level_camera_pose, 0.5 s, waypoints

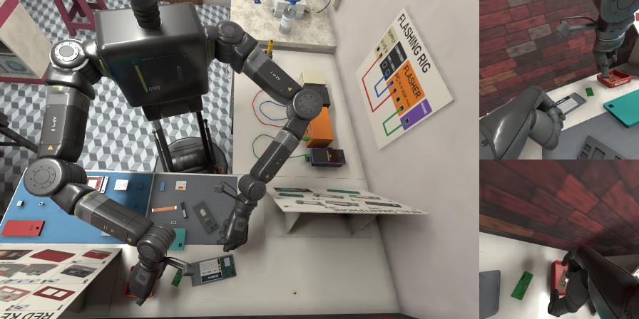R -188 775 -57, 0 100 1, -48 0 -88, 33, tips 15 14 110, 15 80 111, 7 43 74, -10 40 65, -21 39 59. L 2 772 55, -41 87 -28, 0 30 95, 0, tips 21 -44 80, 18 -48 124, 6 -43 74, -10 -41 67, -22 -38 60. Base. Camera 825, 8 90 42, 100 -9 0
R453694236500600501452500412033t500500500i500500500m500500500r500500500l500500500 L501693264459587472500530595000t500500500i500500500m500500500r500500500l500500500 B500500500

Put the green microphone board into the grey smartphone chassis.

R464696237500600500460500409033t500500499r500500499 L501693264459587473501530595000t501499501i500499500r500500501
